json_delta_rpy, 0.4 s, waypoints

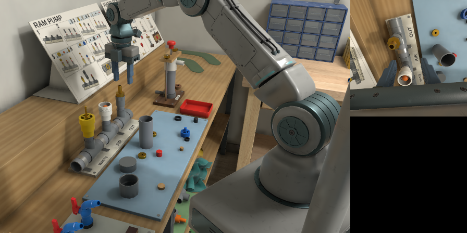R 712 48 1006, 0 0 -100, -91 -42 0, 46. Base. Camera -204 589 1433, 67 -57 -48, -64 -77 4

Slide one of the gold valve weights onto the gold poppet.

{"arm": {"position": {"x": -68.7, "y": 17.3, "z": -12.5}, "rotation": {"roll": 0.1, "pitch": 0.4, "yaw": 40.8}}}
